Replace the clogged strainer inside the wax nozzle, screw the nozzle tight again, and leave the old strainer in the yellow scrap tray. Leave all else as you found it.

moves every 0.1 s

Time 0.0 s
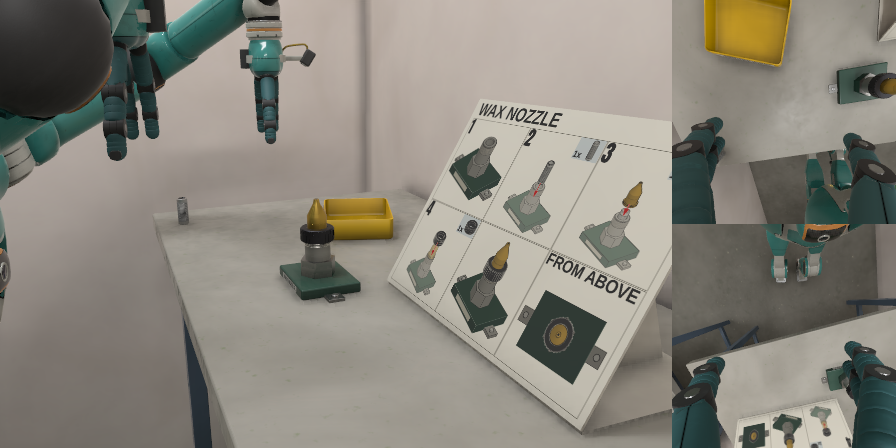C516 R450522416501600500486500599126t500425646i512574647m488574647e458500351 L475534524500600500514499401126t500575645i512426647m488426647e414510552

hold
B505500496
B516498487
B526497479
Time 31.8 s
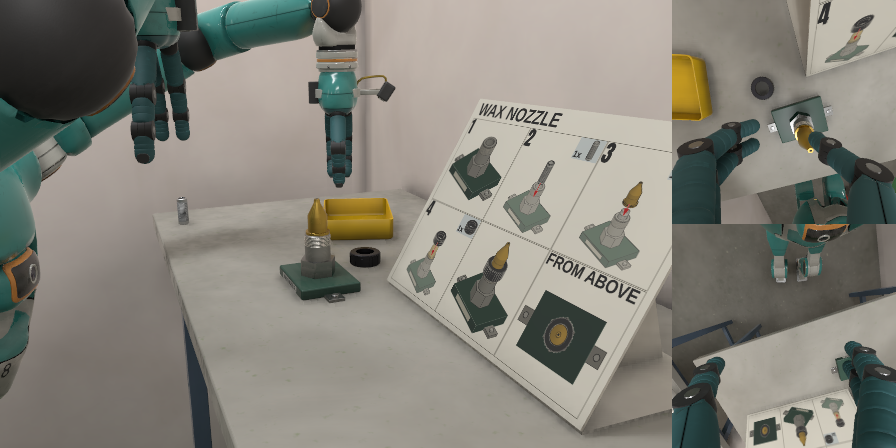C516 R459522411501600500492500600126t500425646i512574647m488574647e464500346 L503546485500600500500500400053t500536645i512466646m488465646e444498529

L479503474
L485504482500501501500
L492503491
hold
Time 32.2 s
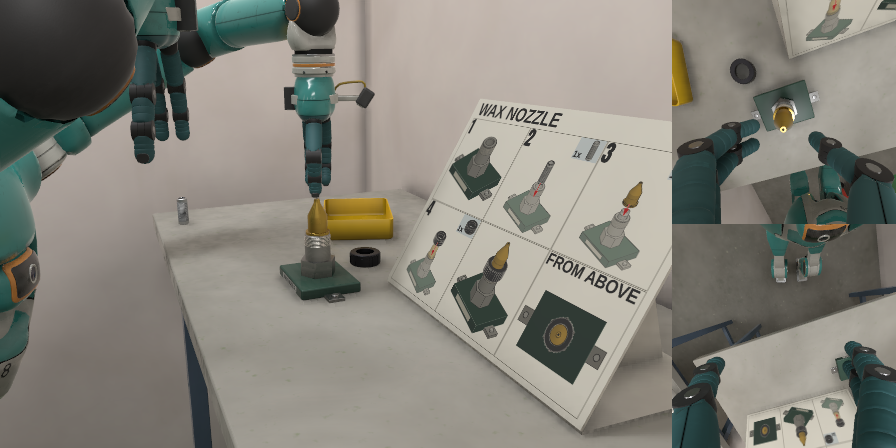C516 R459522411501600500492500600126t500425646i512574647m488574647e464500346 L496547476500600500499500400053t500536645i512466646m488465646e444497528

hold
hold
L500511499t500492500i500508500m500508500
L499522499t500488500i500512500m500512500e500505504
L499526500t500488500m500512500e501506504
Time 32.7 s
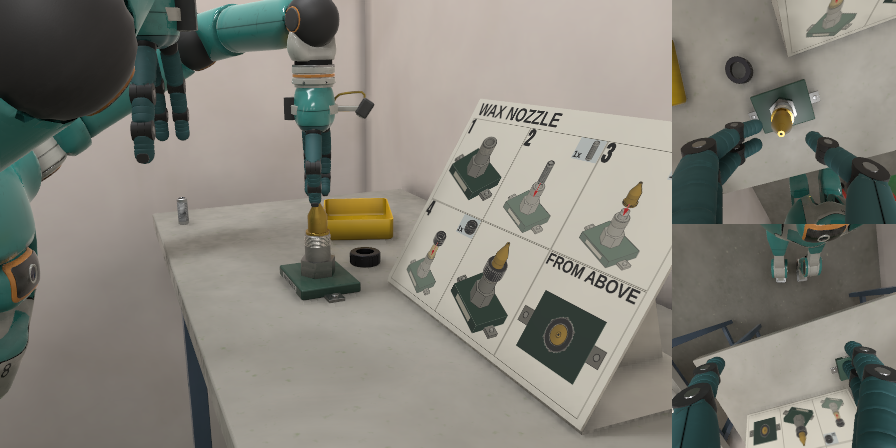C516 R459522411501600500492500600126t500425646i512574647m488574647e464500346 L496552476500600500499500400042t500530645i512471646m488471647e444499529

L500524500t500488500i500512500m500512500e502508504
L500520499t500494500i500505500m500505500e502507503
L500514500t500496499i500503499m500503499e501504502
L500507500t500493497i500506498m500505498
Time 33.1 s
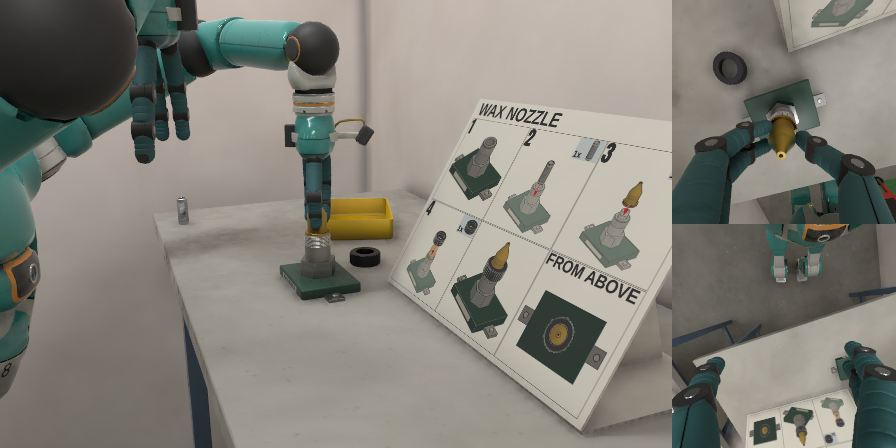C516 R459521412501600500492500600126t500425646i512574647m488574647e464500346 L496560476500600500499500400023t500520645i512479646m488480646e445501530

Lt500489496i500509497m500508497
hold
Lt500489497i500509498m500509498
Lt500489496
L500499500i500510498
L500492500t500488495i500510497m500509497
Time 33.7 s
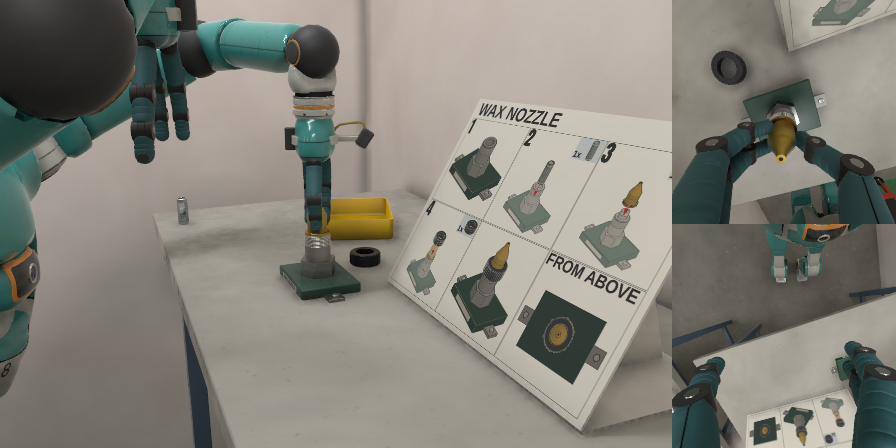C516 R459522411501600500492500600126t500425646i512574647m488574647e464500346 L496561476500600500499500400020t500519645i512481646m488482646e445501530

L499484501
L495482504t500487495i500511496m500510497
L490485509
L480489517
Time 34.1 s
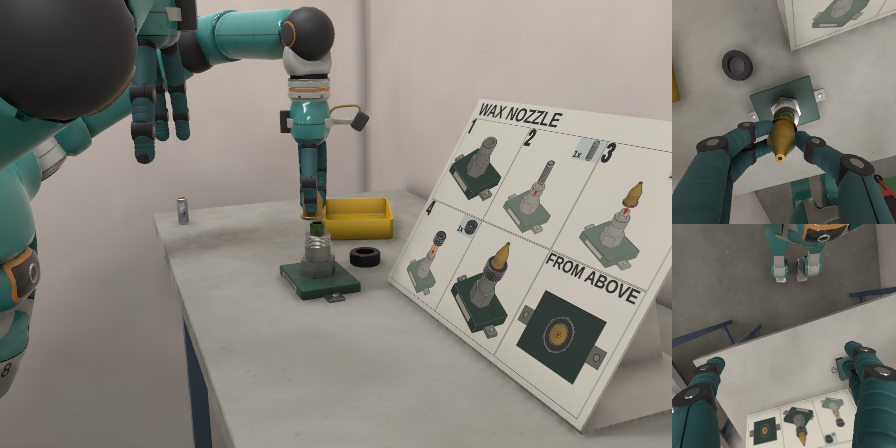C516 R459522411501600500492500600126t500425646i512574647m488574647e464500346 L494554478500600500499500400020t500518645i512481646m488482646e443499531

L470494525
L465500530
L465505530
L470515526
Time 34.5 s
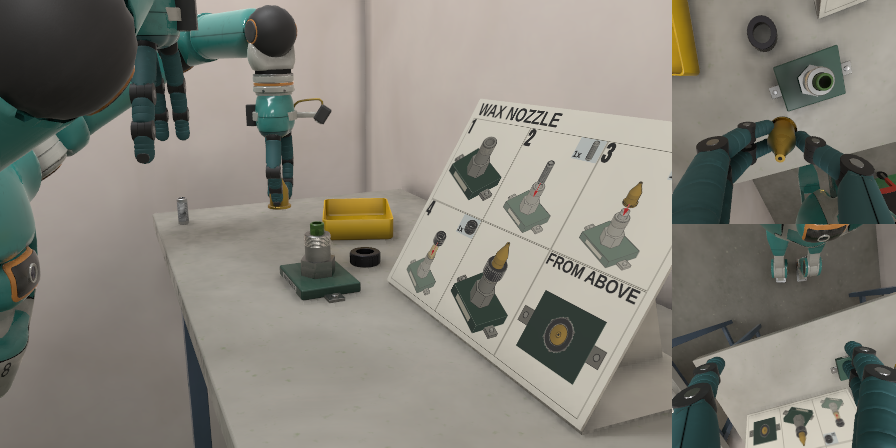C516 R459521412501600500492500600126t500425646i512574647m488574647e464500346 L480554490500600500499500400020t500518645i512481646m488482646e430501545

L475526521
L482537515e482511517
L488543510
L493539505
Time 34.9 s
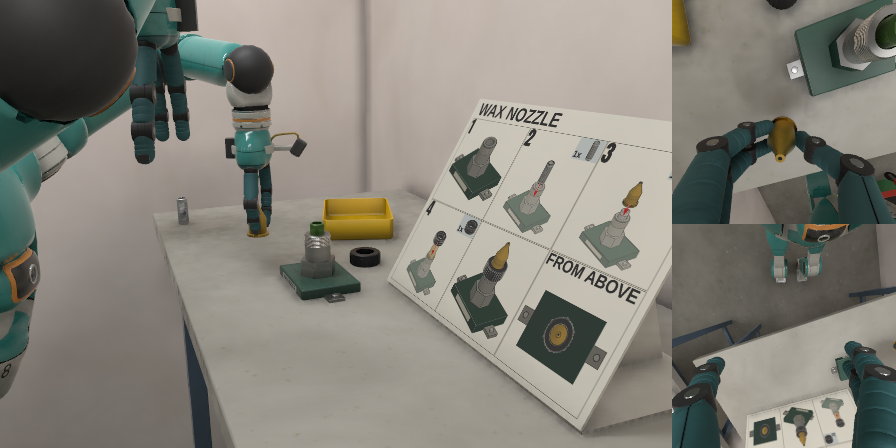C516 R459522412500600500492500600126t500425646i512574647m488574647e464500346 L471570497500600500499500400020t500518645i512481646m488482646e422506553

L497532502499500500500
L499522501
L500513500
L500506499
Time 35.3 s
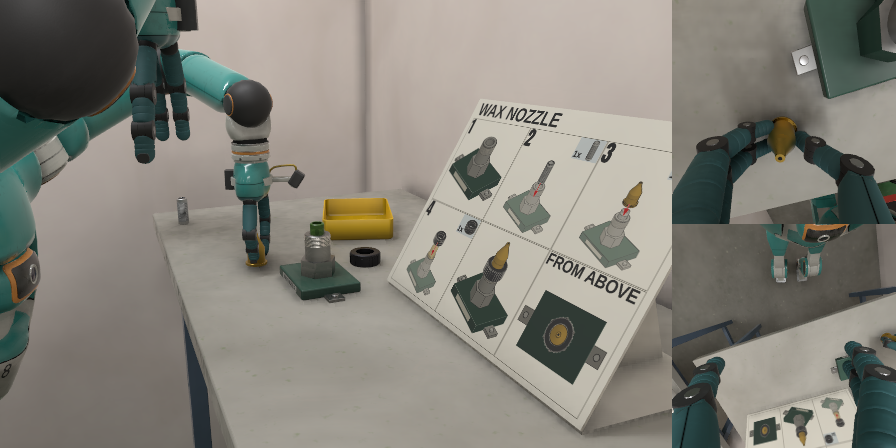C516 R459521412501600500492500600126t500425646i512574647m488574647e464500346 L470580498500600500499500400020t500518645i512481646m488482646e423510554

hold
L500500500
hold
Lt500490497i500508498m500508498
L500500500500502500500t500497499i500503499m500503499
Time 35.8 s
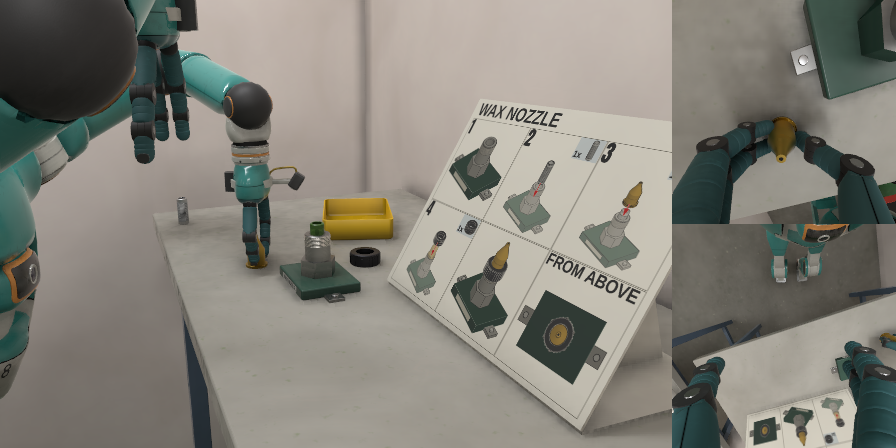C516 R459522411501600500492500600126t500425646i512574647m488574647e464500346 L470581497500600500499500400020t500519645i512481646m488482646e423510554

L500500500500504500500t500501500i500499500m500499500
L500500500500503500500t500502500i500498500m500498500
L500500500500502500500t500503500i500497500m500496500
L500499500500503500500t500504500i500496500m500496500
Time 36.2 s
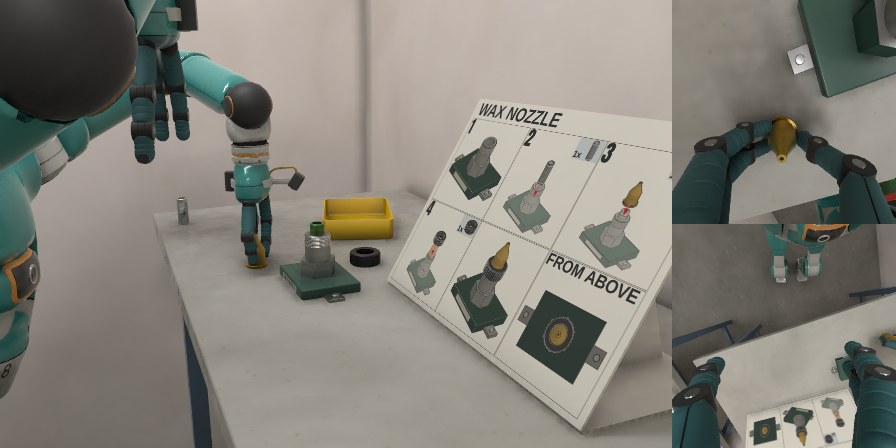C516 R459522411501600500492500600126t500425646i512574647m488574647e464500346 L470581497500600500494500400025t500521645i512479646m488480646e423510554

L500495500t500506500i500495500m500494500
L500487500500501500500
L501478500
L502465499
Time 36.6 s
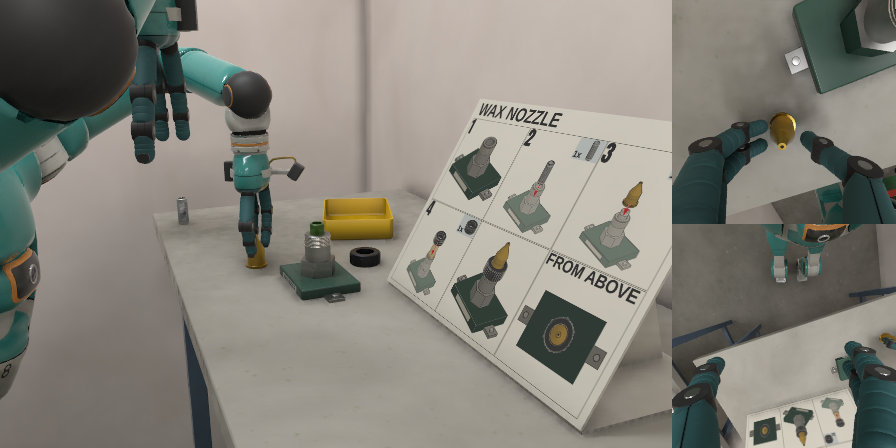C516 R459522412501600500492500600126t500425646i512574647m488574647e464500346 L470575497500600500492500400035t500527645i512474646m488474646e422509554

L505456497i500499500e499485494
L511459491500499500500e507483488
L518467485
L527479478501498500500
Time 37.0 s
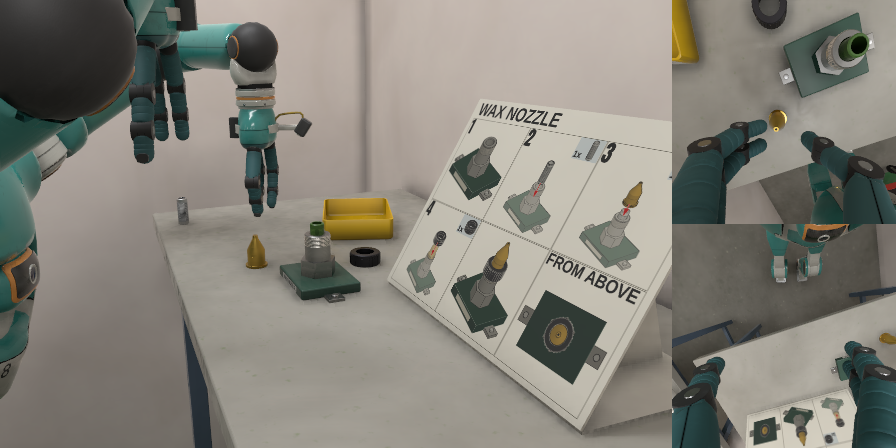C516 R459522411501600500492501600126t500425646i512574647m488574647e464500346 L475557494500600499493499400036t500527645i512474646m488474646e425502549

L533490472501497500500
L537497468500497500500
L537501469500497500500
L530504475
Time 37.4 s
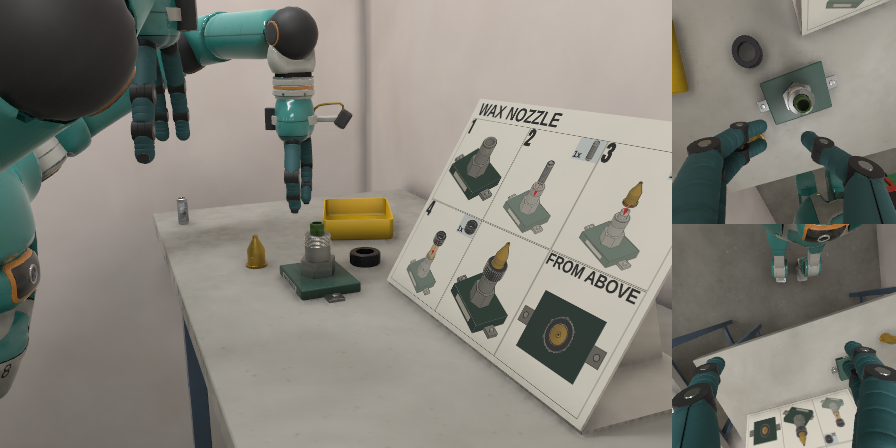C516 R459522411501600499492501600126t500425646i512574647m488574647e464500346 L491555481499600500497500400036t500527645i512474646m488474646e440500535

L520505483500498499500e514498481
L510503492
hold
L500501500
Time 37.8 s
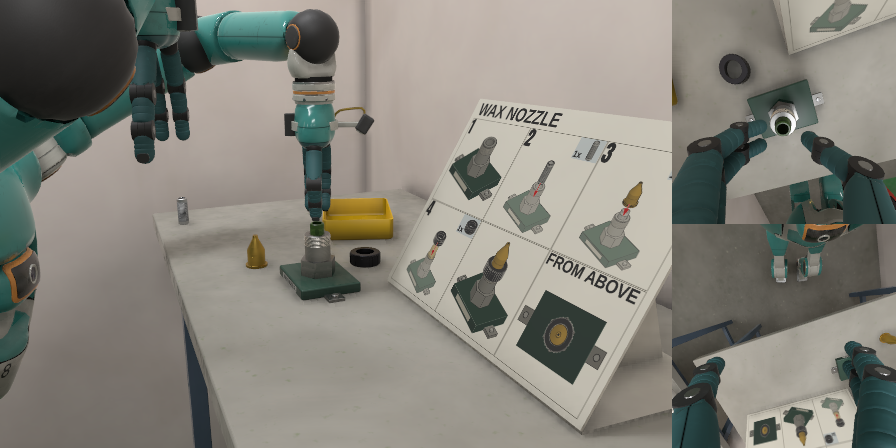C516 R459521412501600500492501600126t500425646i512574647m488574647e464500346 L496556476500600500499500400036t500527645i512474646m488474646e445499529

hold
hold
hold
L500508499t500492500i500508500m500508500
L501515499t500489500i500512500m500512500
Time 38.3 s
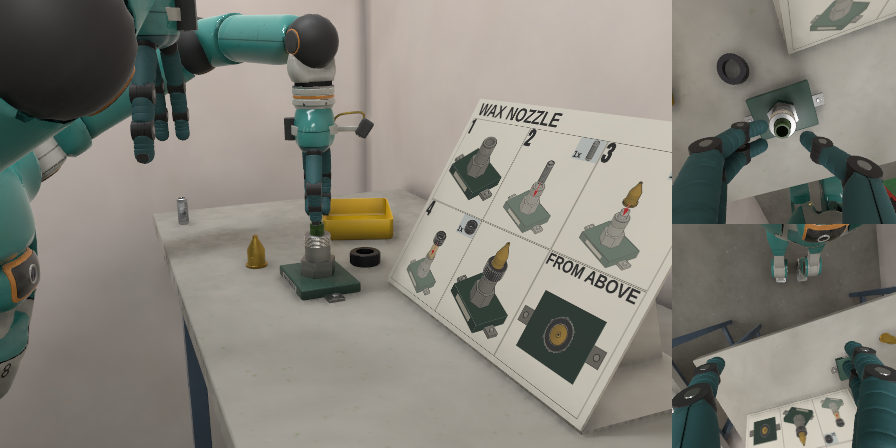C516 R459521411501600500492500600126t500425646i512574647m488574647e464500346 L496559476500600500499500400030t500524645i512477647m488477647e445500529

L501515499t500489500i500512500m500512500
L500511500t500499500i500501500m500501500
L499506500t500495499i500504499m500504499
Lt500498500i500502500m500502500
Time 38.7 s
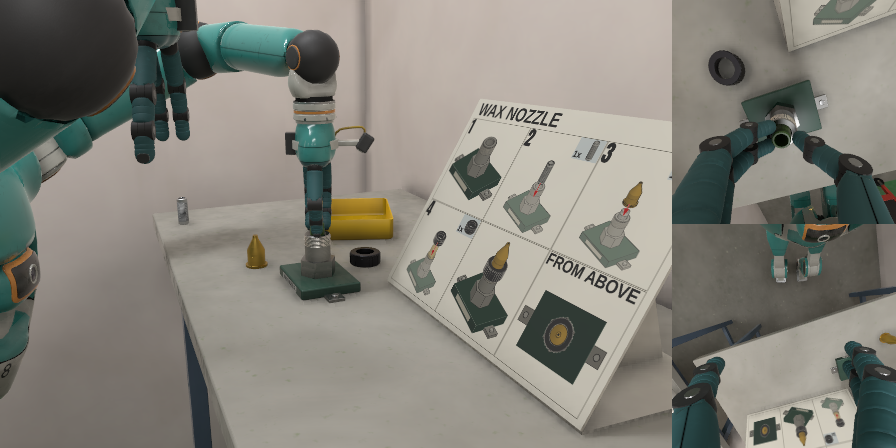C516 R459522412501600500492500600126t500425646i512574647m488574647e464500346 L497563476500600500499500400016t500517645i512484646m488484646e446502530

Lt500494499i500506499m500506499
Lt500491496i500508497m500508497
Lt500487495i500510496m500511496
Lt500488495
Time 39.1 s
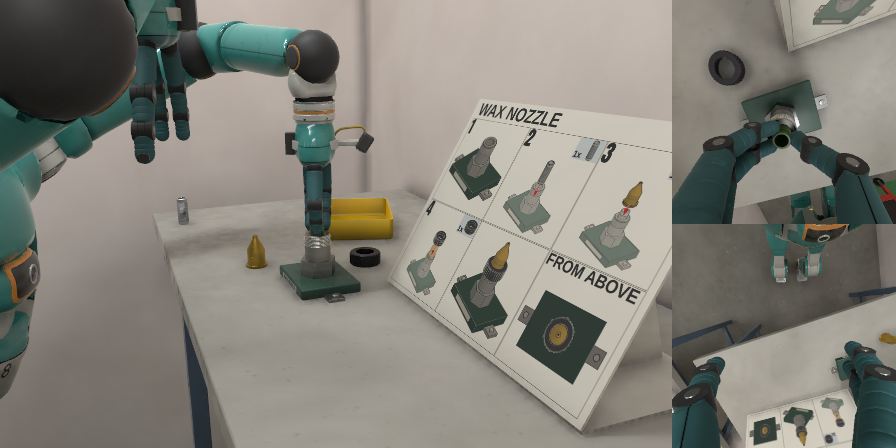C516 R459522411501600500492500600126t500425646i512574647m488574647e464500346 L497563476500600500499500400010t500514644i512487646m488486646e446502530

Lt500488495m500511496
L500498500
L500491500
L500482500
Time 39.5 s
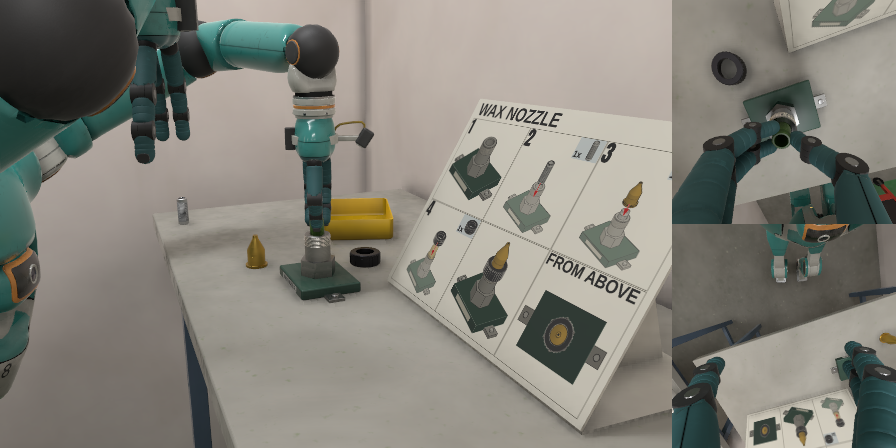C516 R459522412501600500492500600126t500425646i512574647m488574647e464500346 L497560476500600500499500400010t500514644i512487646m488486646e445501530

L501475500
L501473503
L502480513
L504489525
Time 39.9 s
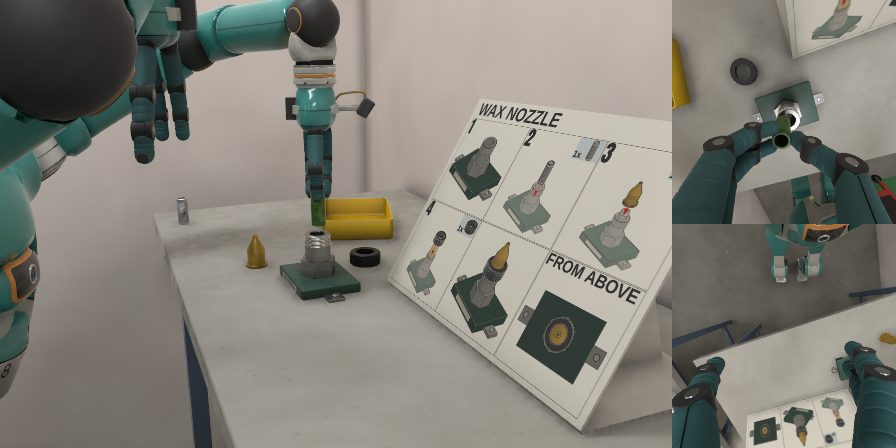C516 R459522411501600500492500600126t500425646i512574647m488574647e464500346 L497550480500600500499500400010t500514644i512487646m488486646e444499530

L506496538e488502517
L507501548e485504521
L508504552e485507521
L508505553e487509519
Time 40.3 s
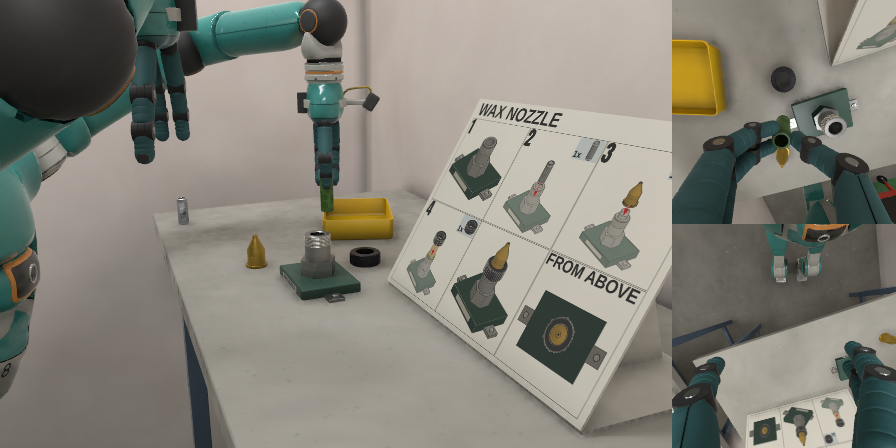C516 R459522412501600500492500600126t500425646i512574647m488574647e464500346 L500551501500600500499500400010t500514644i512487646m488486646e438501538

L508504552e488509517
L508503552e490508514
L508504552e490508512
L508504553e494507509
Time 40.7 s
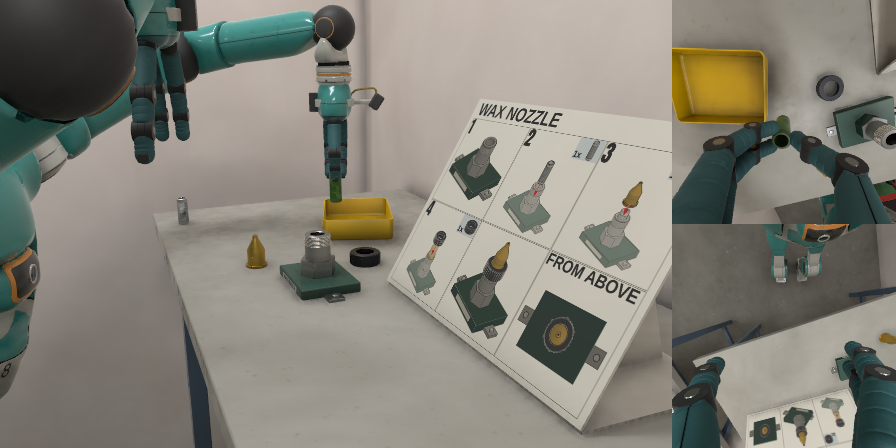C516 R459522411501600500492500600126t500425646i512574647m488574647e464500346 L503552524500600500499500400010t500514644i512487646m488486646e433505545

L508505553e496507507
L508506551e499507504
L507507547
L506508540
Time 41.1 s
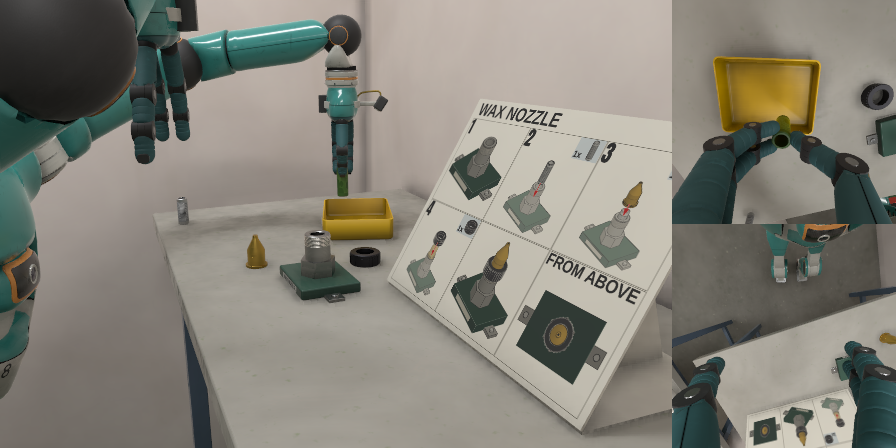C516 R459522411501600500492500600126t500425646i512574647m488574647e464500346 L506555546500600500499500400010t500514644i512487646m488486646e433508547

L504511526
L502513512
L501509504
L501503501
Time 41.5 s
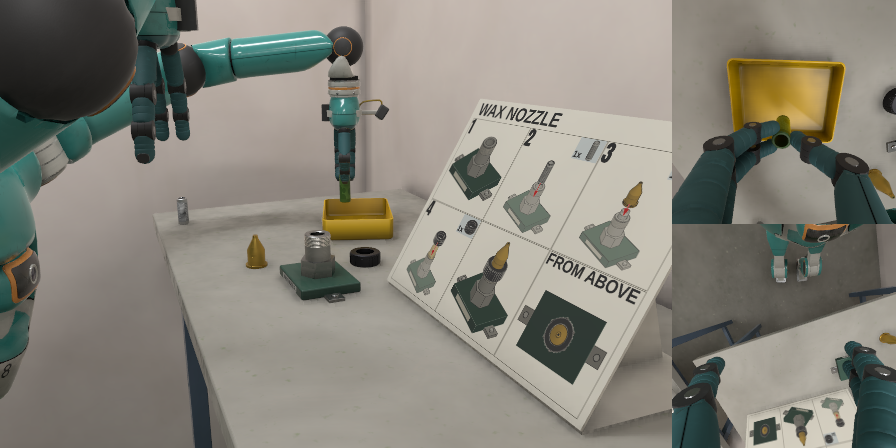C516 R459522412501600500492500600126t500425646i512574647m488574647e464500346 L507560551500600500499500400010t500514644i512487646m488486646e433511547

hold
L500500500
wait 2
L500510500
L499519500
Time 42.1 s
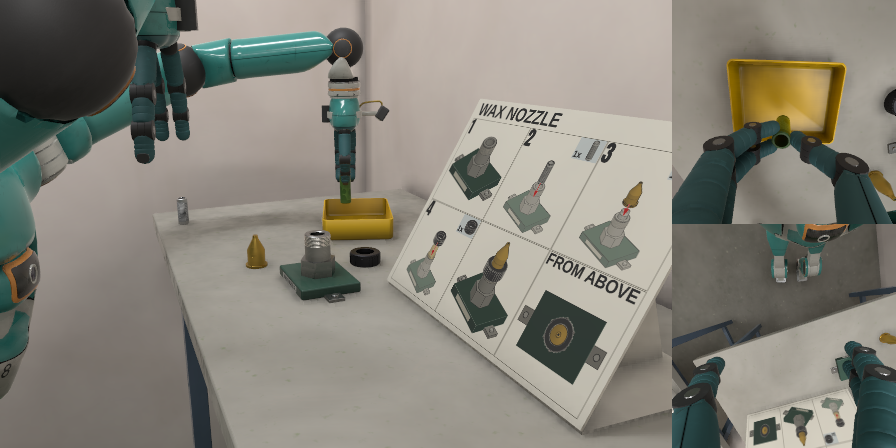C516 R459521411501600500492500600126t500425646i512574647m488574647e464500346 L507561551500600500499500400010t500514644i512487646m488486646e433511548

L499523500
L500521500
L500517499
L500511499499500500500
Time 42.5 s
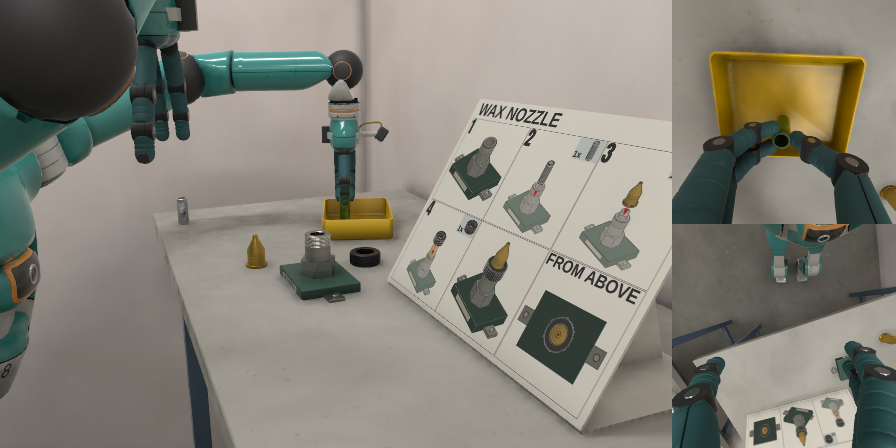C516 R459522412501600500492500600126t500425646i512574647m488574647e464500346 L507571551500600500499500400010t500514644i512487646m488486646e433514549

L500505500
hold
hold
L500500500500502500500t500494498i500504499m500506498
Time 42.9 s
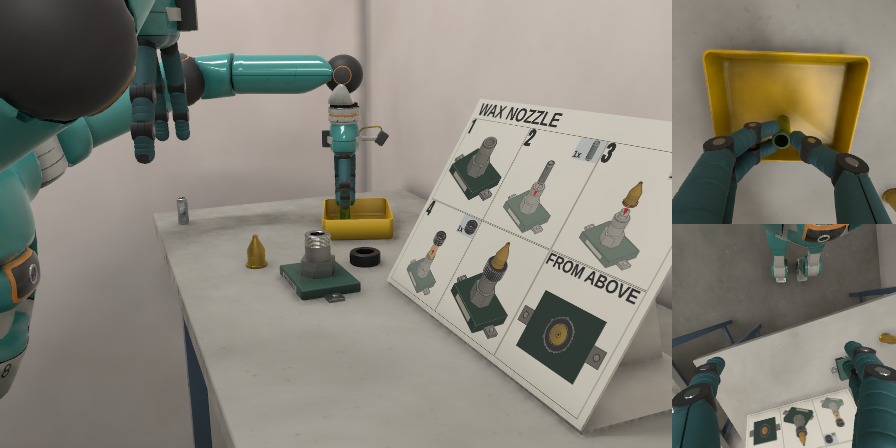C516 R459522411501600500492500600126t500425646i512574647m488574647e464500346 L507572551500600499499499400010t500514644i512487646m488486646e433515550

L500500500500504500500t500501500i500501500m500501500
L500500500500504500500t500502500i500498500m500498500
L500499500500503500500t500502500i500497500m500497500e501495498
L500498500500502500500t500503500i500496500m500496500e501495498
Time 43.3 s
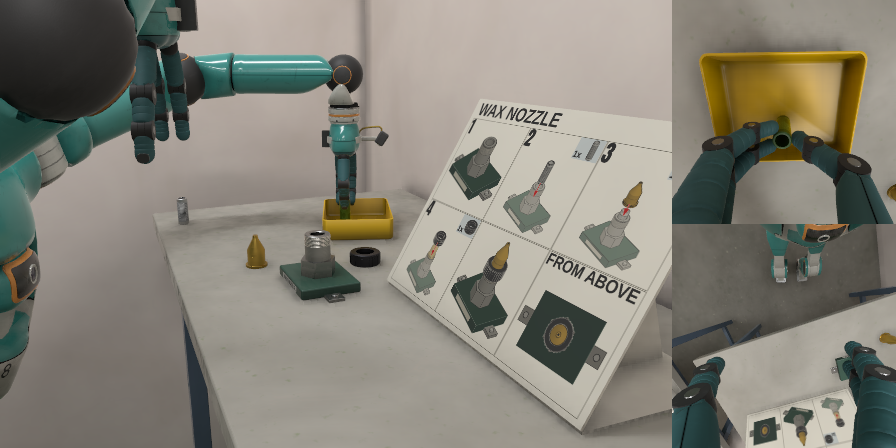C516 R459522412501600500492500600126t500425646i512574647m488574647e464500346 L507572552500600499494499400015t500517645i512486646m488484646e433514549

L500495500500502500500t500508500i500491500m500492500e500497499
L499490500t500510500i500490500m500491500e500499500
L498483500e498494499
L488484502e489492505
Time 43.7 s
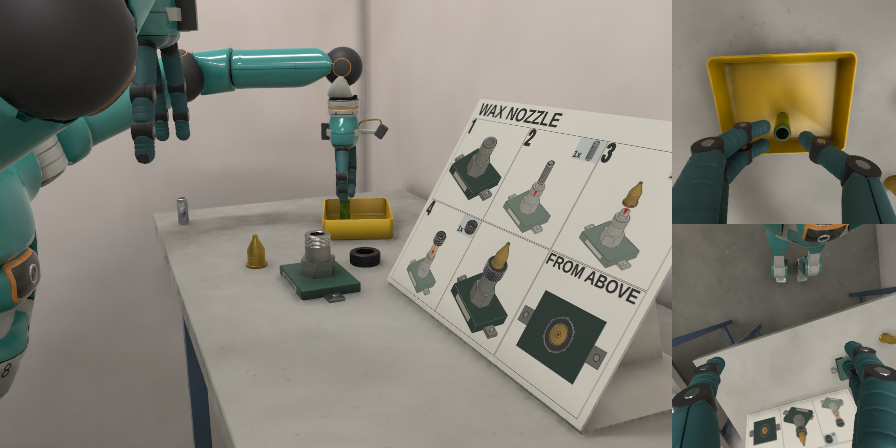C516 R459522412501600500492500600126t500425646i512574647m488574647e464500346 L507567551500600499492499400032t500526645i512476646m488476646e432513549

L476486504m500498500e477495514
L462492506500499500500i500498500e463499522
L452497507t500501501i500499501e453502525
L447499507500499501500e449505523
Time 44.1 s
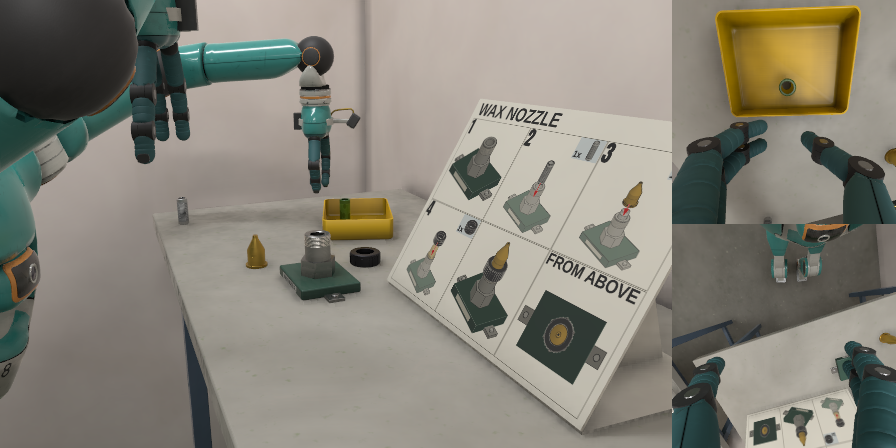C516 R459522412500600500492500600126t500425646i512574647m488574647e464500346 L491564554501600500493500400036t500527645i512474646m488474647e417512558

L446499508500498501500e450507519
L447500508
L447501508499499501500
L447500507499499500500
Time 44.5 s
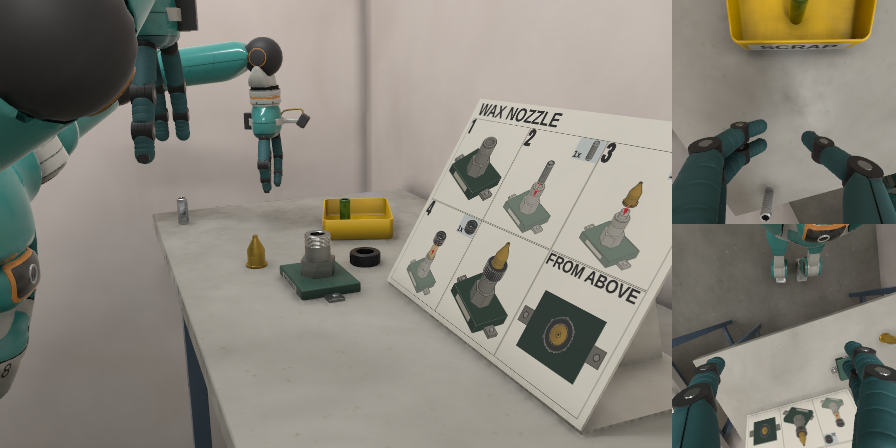C516 R459522411500600500492500600126t500425646i512574647m488574647e464500346 L467564557501600500495500400037t500528646i512474647m488474647e394516565

L446500507500498501500
L447500508e452520502
L447500508499499501500e452521498
L448501507e449511492
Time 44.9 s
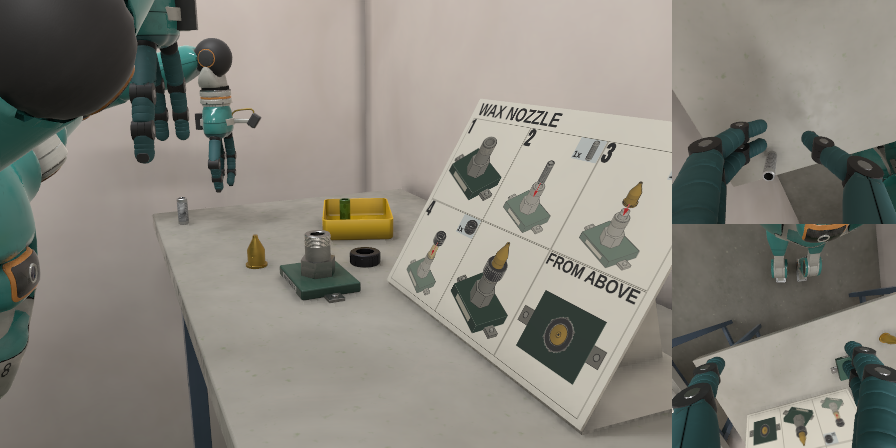C516 R459522412500600500492500600126t500425646i512574647m488574647e464500346 L443564560501600500497500400037t500528646i512474647m488474647e371524565

L450502507500499501500e451501487
L462503506500499501500e460495486
L475504504e472493488
L487503502
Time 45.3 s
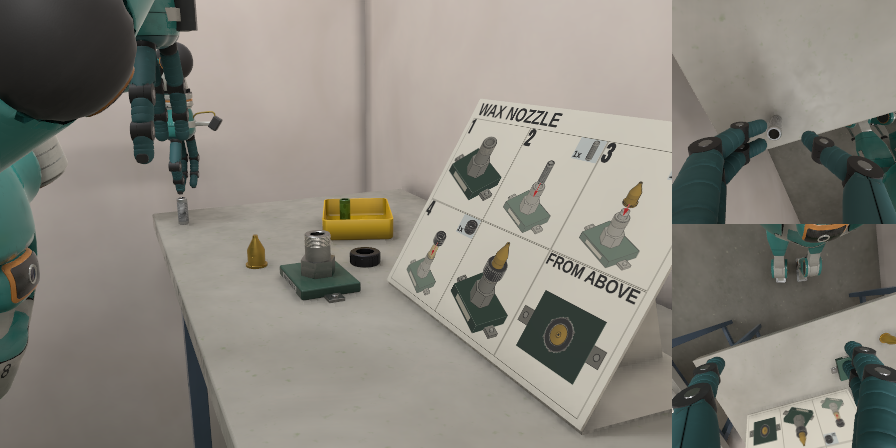C516 R459522411501600500492500600126t500425646i512574647m488574647e464500346 L426565562500600500498500400037t500528646i512474647m488474647e353523559

L496502501
L499501500500499500500
L500500500
hold
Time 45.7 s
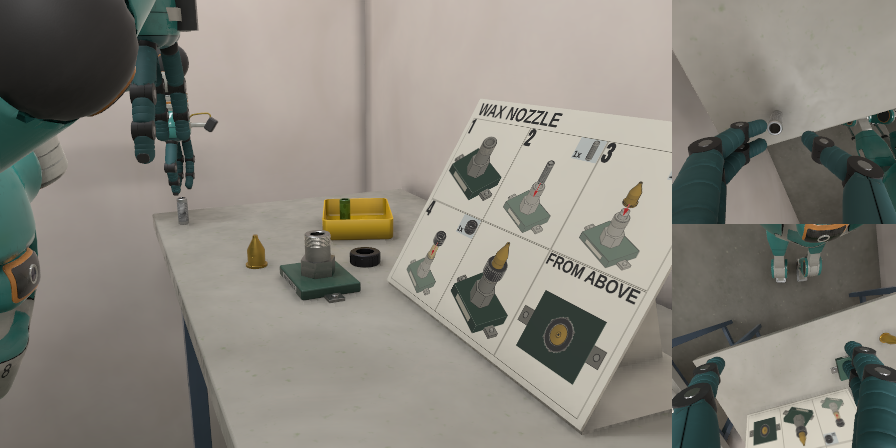C516 R459522411501600500492500600126t500425646i512574647m488574647e464500346 L425565562500600500499500400037t500528646i512474647m488474647e352523559

hold
L500509504t500491500i500509500m500508500
L499517507t500487500i500513500m500512500
L499517506t500487500i500513500m500512500
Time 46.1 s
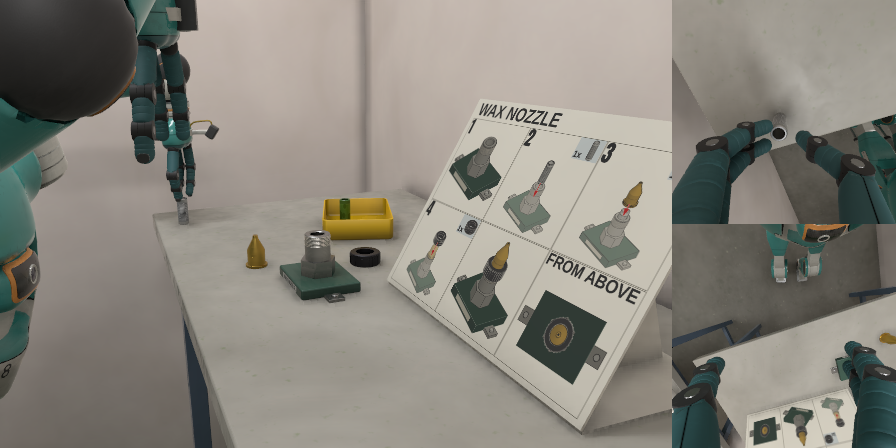C516 R459522412501600500492500600126t500425646i512574647m488574647e464500346 L424570564500600500499500400020t500519646i512482647m488481647e351523558

L499513503t500497499i500503499m500502500
L499507500t500493497i500506498m500505498
Lt500495498i500504499m500503499
Lt500490497i500508498m500507498
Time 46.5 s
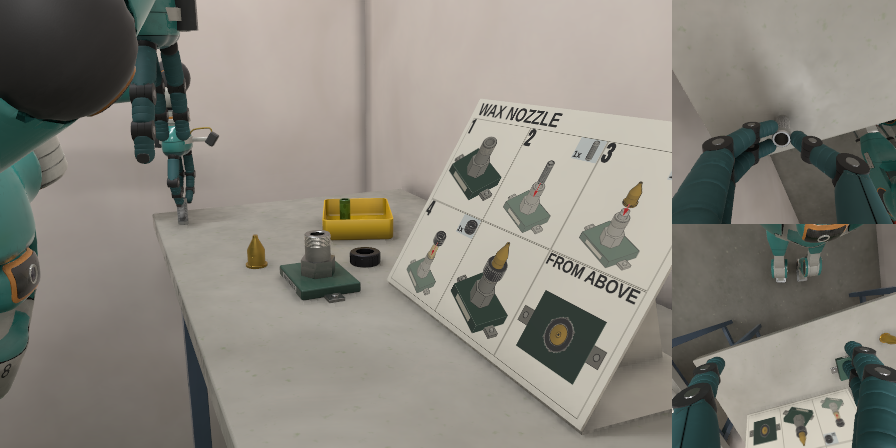C516 R459522411501600500492500600126t500425646i512574647m488574647e464500346 L424573564500600500499500400013t500515645i512486647m488485646e351523558

Lt500487495i500511496m500510497
Lt500486494i500512495m500511496
hold
Lt500487495
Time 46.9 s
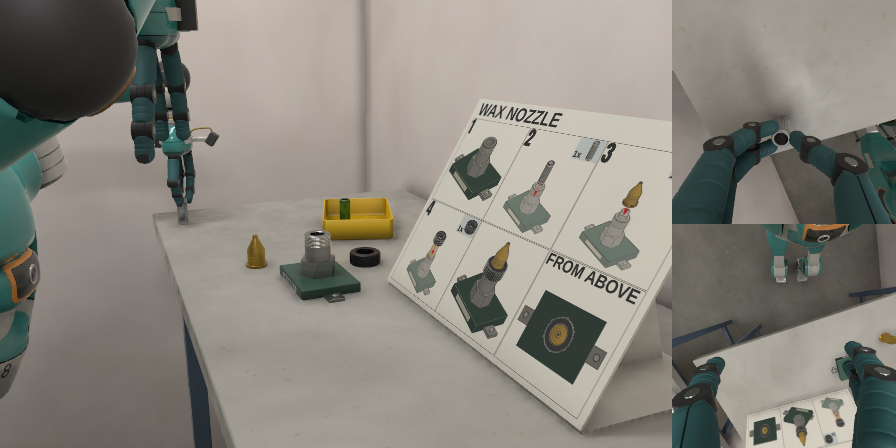C516 R459522412501600500492500600126t500425646i512574647m488574647e464500346 L424573564500600500499500400010t500514645i512486646m488486646e351523558

L501499500m500509497
L501491500e503503502
L502481498500501500500
L508475491500503500500
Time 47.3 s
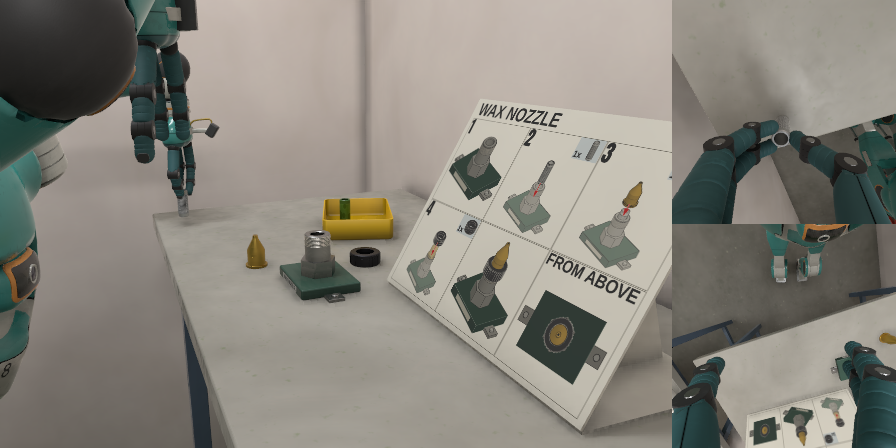C516 R459521412501600500492500600126t500425646i512574647m488574647e464500346 L425567564500600500498500400010t500514645i512486646m488486646e352524558

L514474482500505501500
L522479472500507501500
L529486464500509500500
L532491459499510500500e541493510
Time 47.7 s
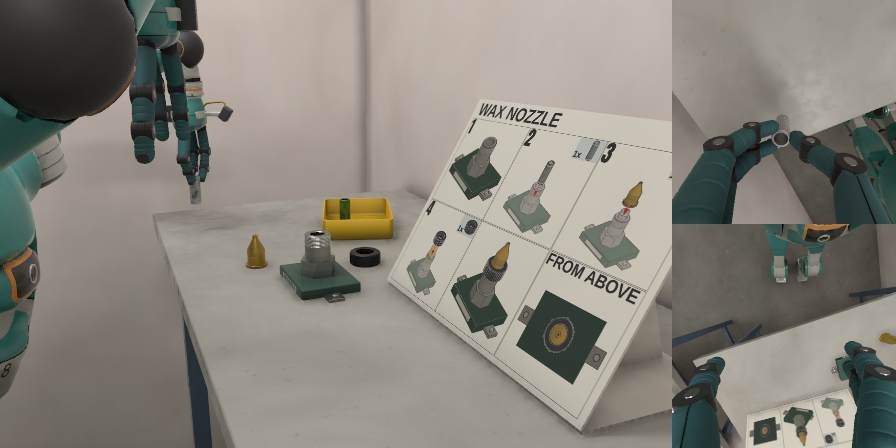C516 R459522412501600499492501600126t500425646i512574647m488574647e464500346 L436559550500600500486500401010t500514645i512486646m488486646e363520562

L533494458499511500500e545495509
L533494458500511500500
L533494458500510500500
L533494458499510500500
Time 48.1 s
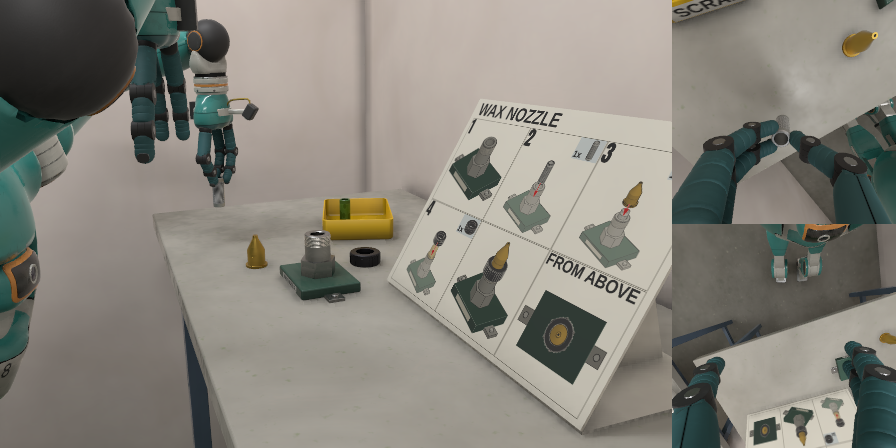C516 R459521412501600499492501600126t500425646i512574647m488574647e464500346 L451556532500600500470500405010t500514645i512486646m488486646e384516565

L533494458499511500500
L533494459500511499500
L533494458500511499500
L533494458499510500500
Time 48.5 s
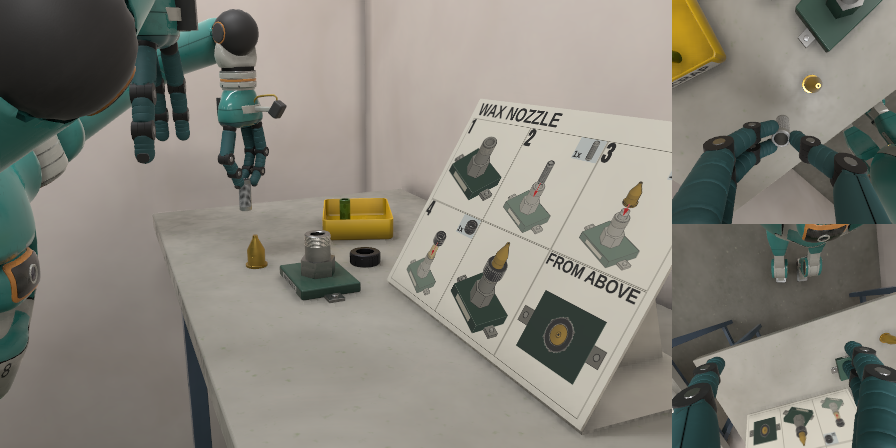C516 R459521412501600499492501600126t500425646i512574647m488574647e464500346 L466553513500600500454500411010t500514645i512486646m488486646e408512561

L533494458499510500500e548491478
L533494459500511499500e545490474
L533493458500511499500
L533494458500511500500
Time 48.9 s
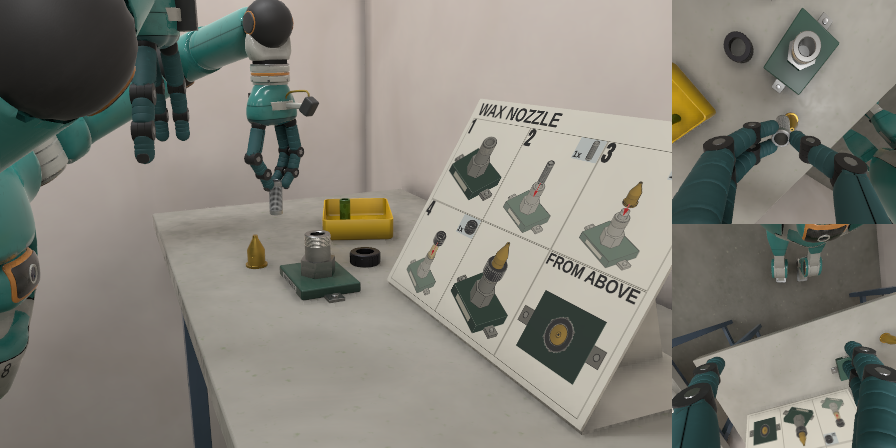C516 R459522412501600499492501600126t500425646i512574647m488574647e464500346 L481550494499600500440499420010t500514645i512486646m488486646e429509549

L533494459500510499500
L531495461500510499500
L527497465499509499500
L519501476499506499500
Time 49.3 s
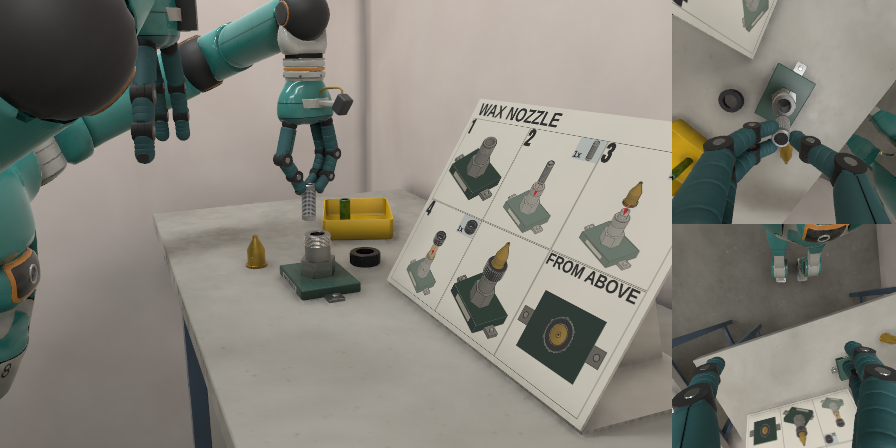C516 R459522411501600500492501600126t500425646i512574647m488574647e464500346 L494549478500600500429499429010t500514645i512486646m488486646e445508534

L511504487500503500500
L505503495
L501501498500501499500e499497499
hold
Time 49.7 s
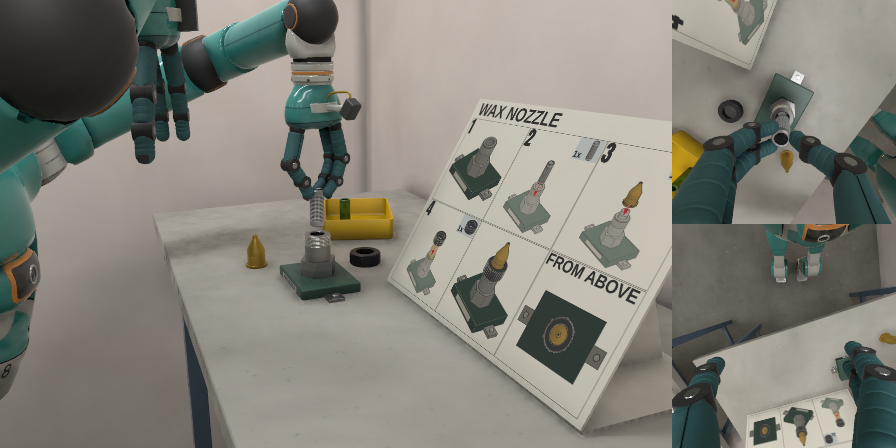C516 R459522411500600500492501600126t500425646i512574647m488574647e464500346 L496550476500600500428500431010t500514645i512486646m488486646e448508530

hold
hold
hold
L500505501
L499511501
